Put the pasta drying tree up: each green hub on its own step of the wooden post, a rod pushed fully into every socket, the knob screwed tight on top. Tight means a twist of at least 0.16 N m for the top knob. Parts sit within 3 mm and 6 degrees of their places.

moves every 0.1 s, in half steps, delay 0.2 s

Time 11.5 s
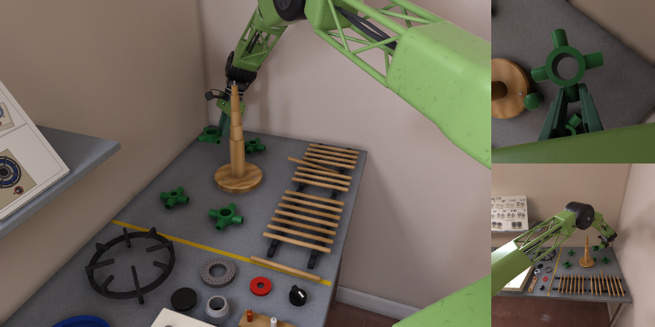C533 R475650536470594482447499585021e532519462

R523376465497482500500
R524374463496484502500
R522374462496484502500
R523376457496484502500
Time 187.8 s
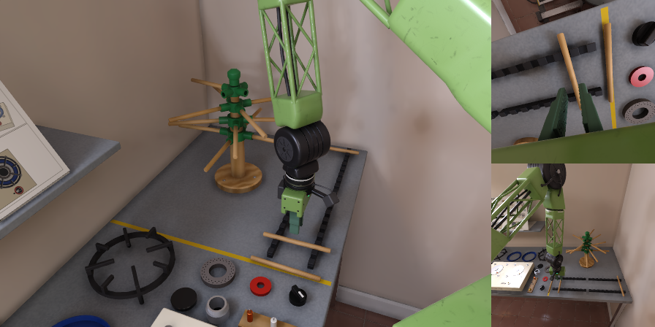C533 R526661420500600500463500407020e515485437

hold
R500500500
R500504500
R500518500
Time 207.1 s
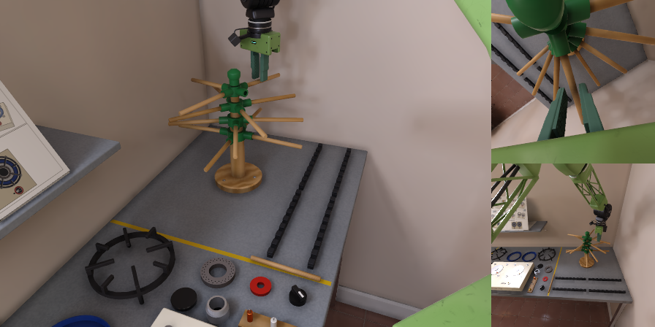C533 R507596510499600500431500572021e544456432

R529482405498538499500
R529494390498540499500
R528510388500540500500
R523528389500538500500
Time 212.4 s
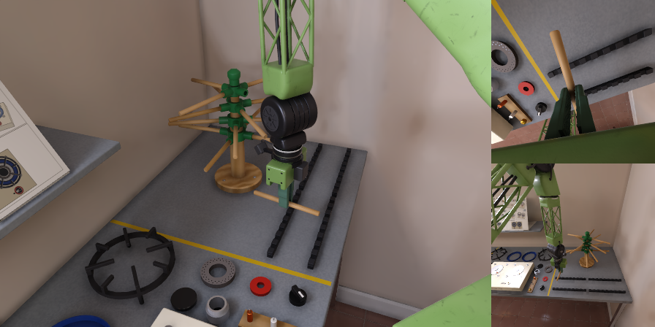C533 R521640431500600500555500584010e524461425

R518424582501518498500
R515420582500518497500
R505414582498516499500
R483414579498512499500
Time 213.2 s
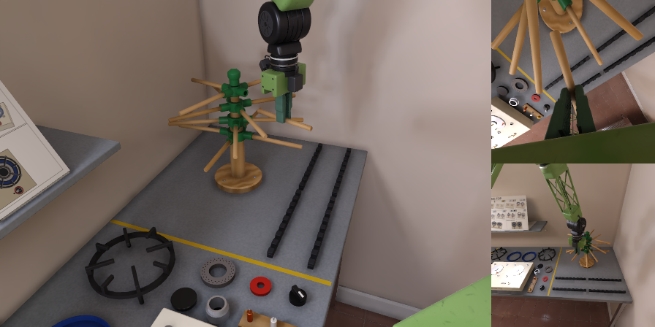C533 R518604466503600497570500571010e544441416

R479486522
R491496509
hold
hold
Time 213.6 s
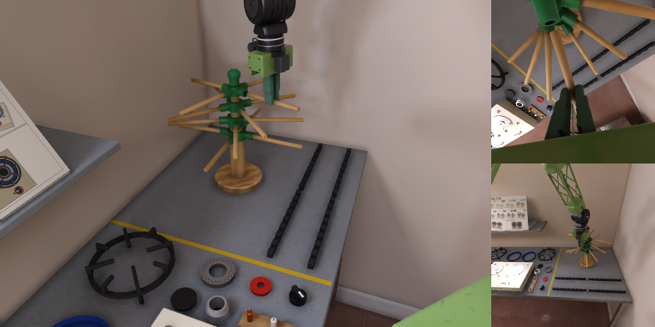C533 R514599471504600497570499571010e543441415

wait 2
R499500502
R494500505499500502500
R491500506
R493500507
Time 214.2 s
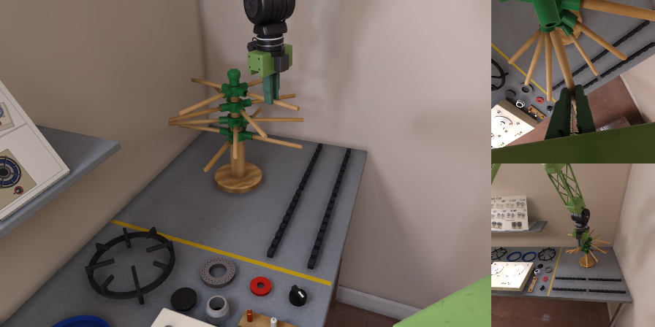C533 R513599472503600497570500571010e543441416

R493500507
R493500507
R491502509
R491502509502498501500
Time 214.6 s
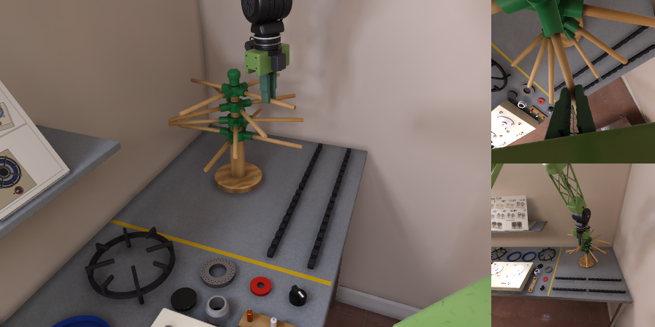C533 R511599473503600497570500571010e542442416

R491504509503498502500
R493504507505500503500
R491504509504500505500
R491504509502500504500
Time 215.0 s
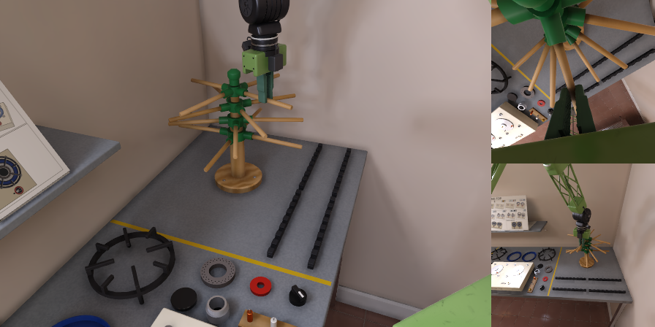C533 R509600475501600499569500572010e541443417

R491504509
R493502507
R494500505
R495498504502500501500
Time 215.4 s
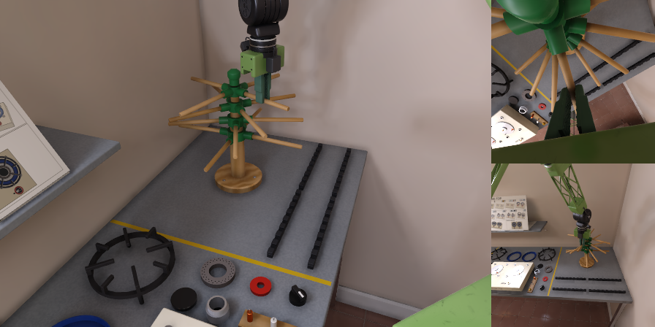C533 R508601477500600500569500572010e541444418

hold
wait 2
R500500500500500500500
hold
hold
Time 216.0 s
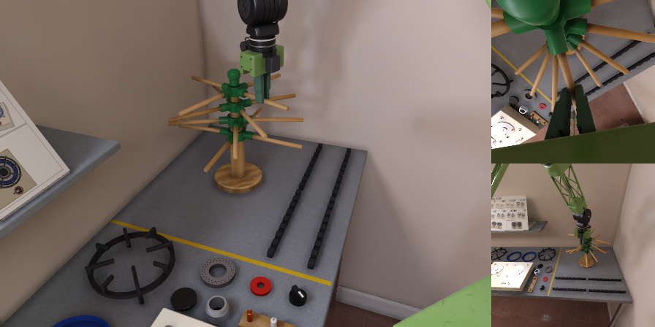C533 R508601477500600500570500572010e541444418

hold
R499500502500500500540
R499500502500500500540
R500500500500500500540
hold
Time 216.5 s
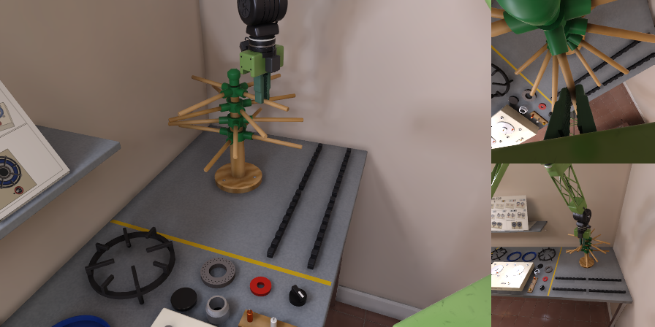C533 R507601477500600500569500572021e541444418

R500500500
hold
R500498500
R499484502502500501500
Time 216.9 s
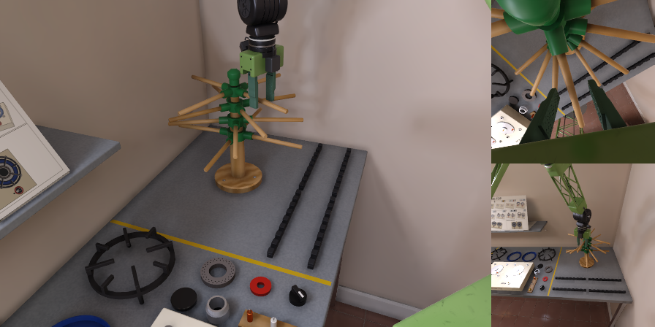C533 R507601477500600500569500572051e541444418

R495466504502496501500
R494466505500482500500
R493476507500466500500
R490478510500448500500
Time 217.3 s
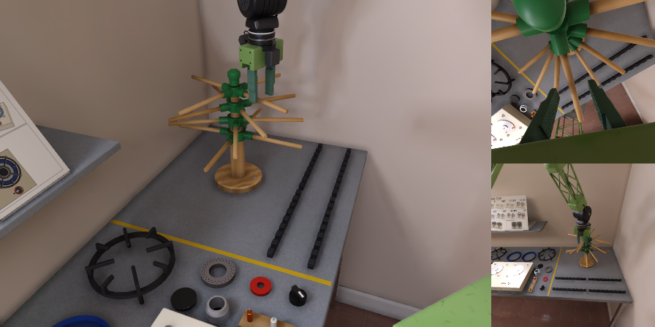C533 R507595478499600500565500576051e542441415

R489472512500436500500
R489468512500430500500
R488470513500428500500
R488468513500428500500
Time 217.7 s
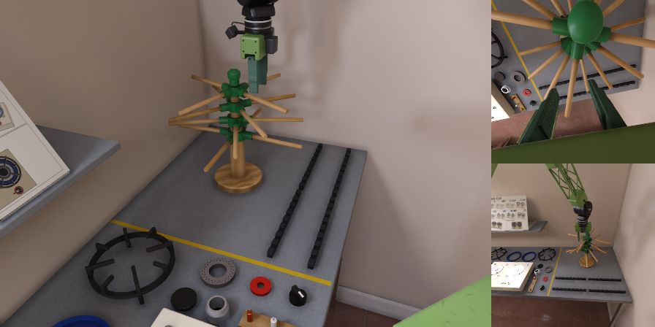C533 R504589480499600500524500597051e543439413

R487468515500428500500
R488468513500428500500
R487468515500428500500
R483470517500428500500
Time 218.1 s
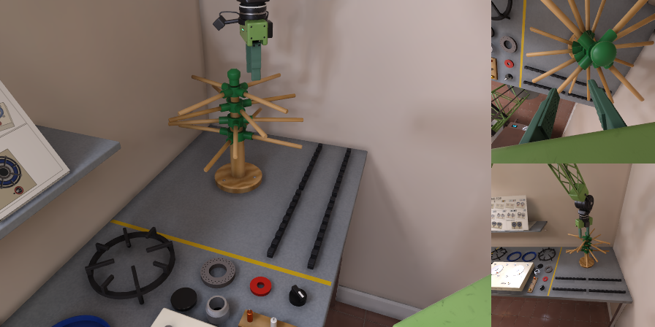C533 R501582483500600499468500595051e543438412

R480478520500428500500
R478490521501428498500
R478496521501428498500
R478500521500428500500
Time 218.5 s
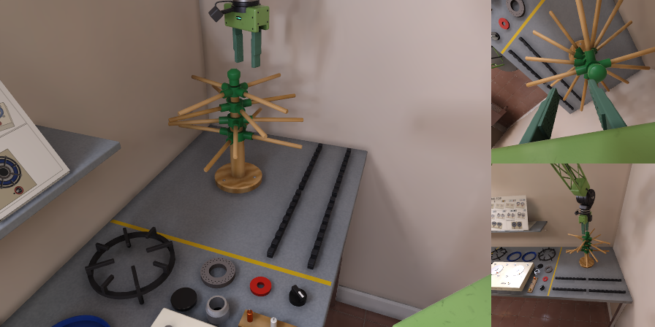C533 R497577487500600500422501563051e541439412

R480498520499426502500
R479498519502426501500
R480500518502430501500
R482502514500438500500
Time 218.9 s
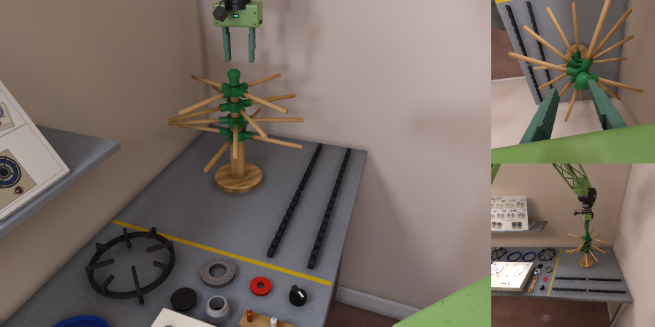C533 R493576492500600500401500511051e539442414

R487504515500448500500
R491510509500466500500
R496516502500486500500
R499514502500496500500
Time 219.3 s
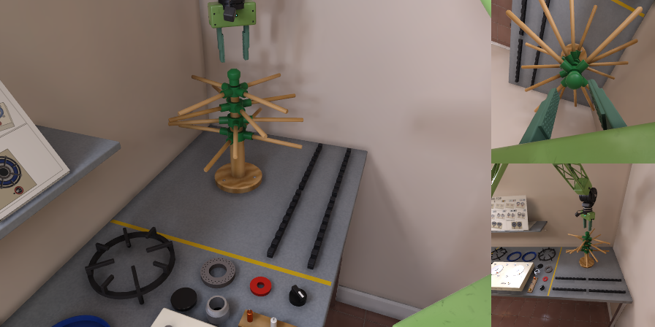C533 R489578495501600500404500472051e537445416

hold
hold
hold
hold
R500516500
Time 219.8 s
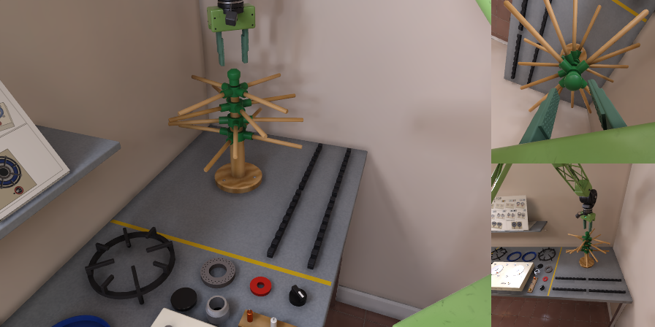C533 R489579495501600500404500470051e536445417

R500532500
R500538500
R500536500502500501500
R498532499
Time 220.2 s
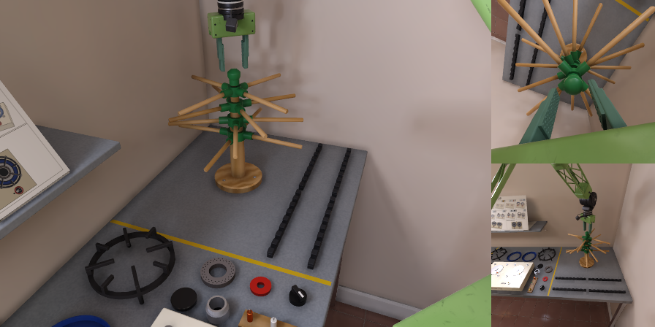C533 R489585495501600500404500470051e535448419

R498528499
R500518500
hold
hold
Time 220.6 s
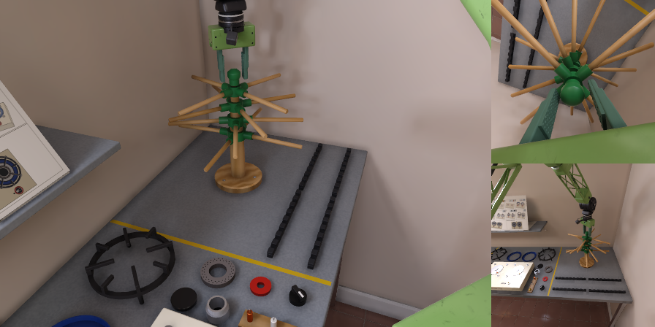C533 R489591495500600500404500470051e534451421

hold
R500500500500500500460
R500498500500500500460
R500498500500500500460
R500500500500500500460
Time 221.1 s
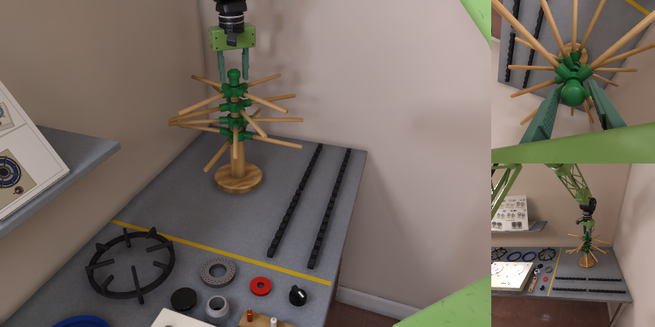C533 R489591495500600500404500470044e534451421

R500500500500500500490
R500500500500500500490
R500500500500504500490
R500500500500528500500
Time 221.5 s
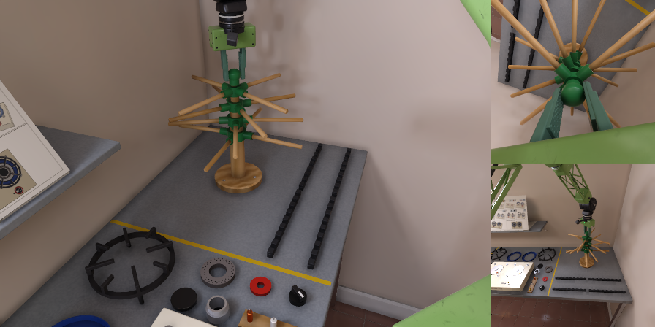C533 R489591495500600500404500470034e534451421

R500500500500552500500
R500500500500568500500
R500500500500576500500
R500500500500576500500
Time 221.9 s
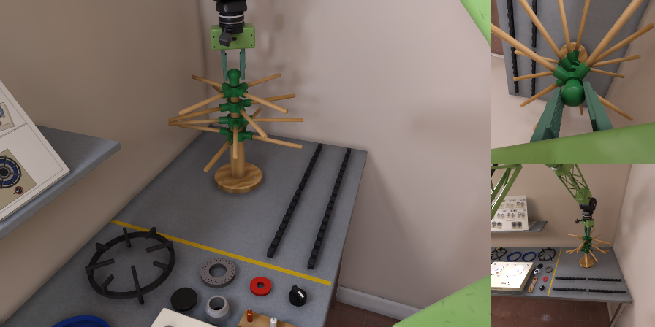C533 R489591495500600500400500505034e534451421

R500500500500576500500
R500500500500578500500
R500500500500578500500
R500500500500578500500
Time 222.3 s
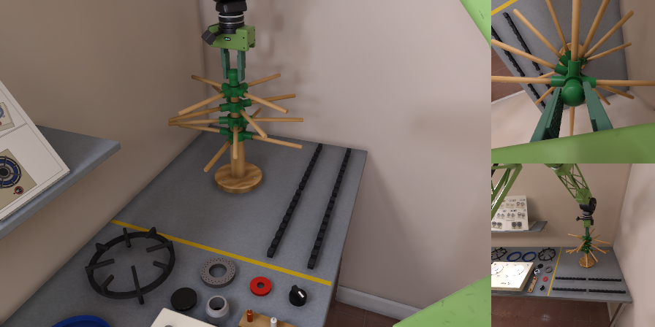C533 R489591495500600500421500561034e534451421

R500500500500578500500
R500500500500578500500
R500500500500578500500
R500500500500578500500
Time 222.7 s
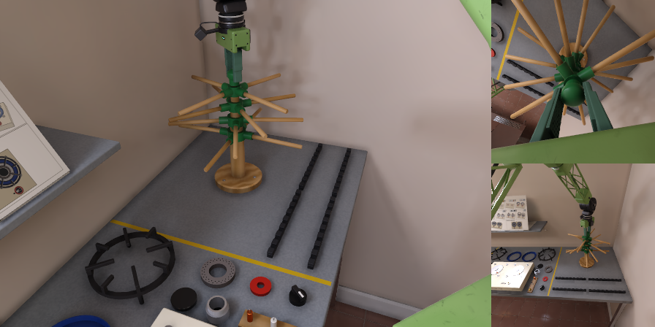C533 R489591495500600500469500595034e534451421

R500500500500578500500
R500500500500578500500
R500500500500578500500
R500500500500578500500
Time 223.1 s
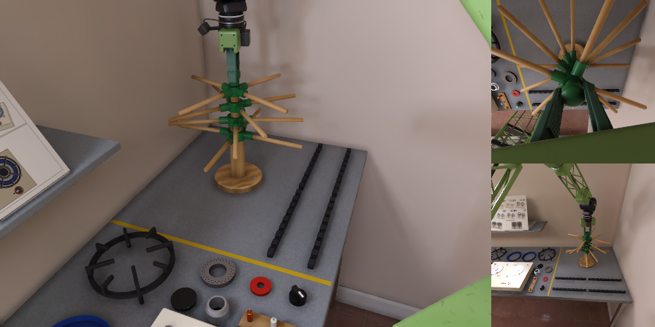C533 R489591495500600500529500596034e534451421

R500500500500580500500
R500500500500582500500
R500500500500582500500
R500500500500580500500
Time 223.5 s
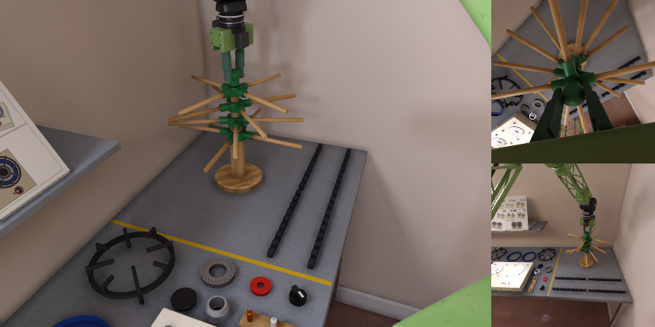C533 R489591495500600500580500561034e534451421

R500500500500580500500
R500500500500580500500
R500500500500580500500
R500500500500578500500
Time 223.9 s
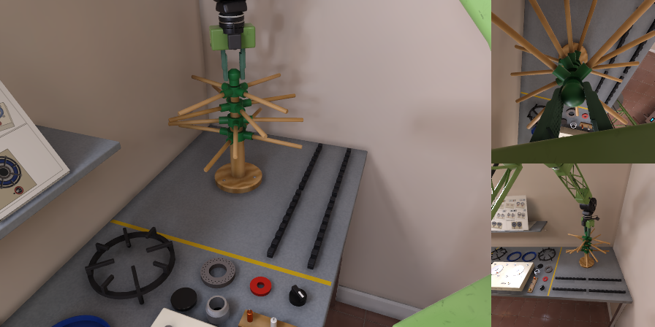C533 R489591495500600500600500503034e534451421

R500500500500578500500
R500500500500578500500
R500500500500578500500
R500500500500578500500
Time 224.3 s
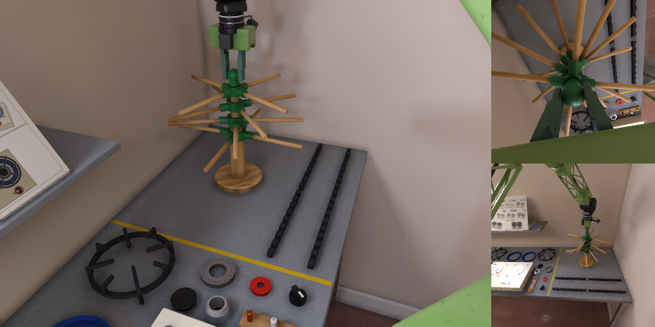C533 R489591495500600500583500445034e534451421

R500498500500578500500
R500498500500578500500
R500498500500578500500
R500498500500578500500
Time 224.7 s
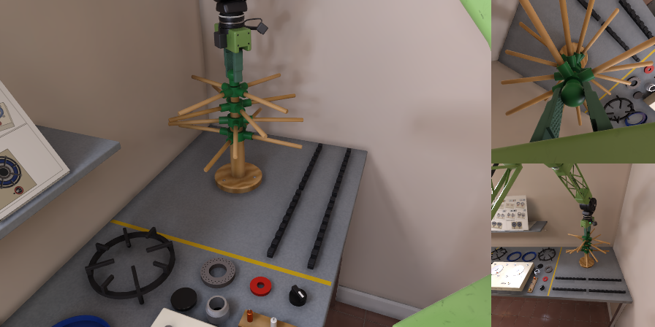C533 R489591495500600500537500407034e534451421

R500498500500578500500
R500498500500576500500
R500498500500576500500
R500498500500576500500
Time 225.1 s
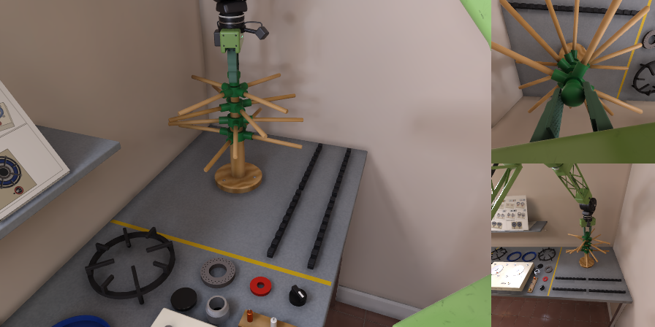C533 R489591495500600500478500402034e534451421

R500498500500570500500
R500498500500558500500
R500498500500532500500
hold
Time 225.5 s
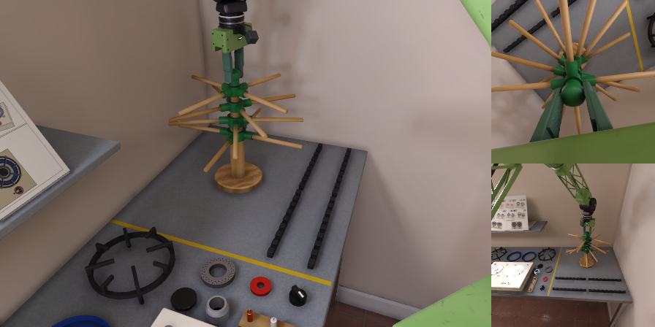C533 R489591495500600500432500427034e534451421

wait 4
R500496500
hold
hold
R500496500500500500510
hold
hold
